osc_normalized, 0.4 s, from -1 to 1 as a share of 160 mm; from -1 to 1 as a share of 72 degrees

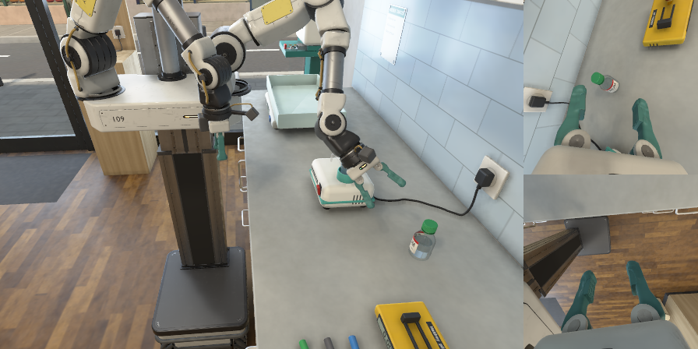R 245 155 1098, 0 0 -100, 98 19 0, 44. L 411 524 1063, 55 57 -61, 6 -75 -66, 66. Camera 950 210 1496, -82 6 -56, 8 100 -1

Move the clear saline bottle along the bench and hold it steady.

[0.000, 0.000, 0.000, 0.000, 0.000, 0.000, -0.22, 0.077, 0.162, -0.120, -0.082, -0.278, 0.221, -0.83]
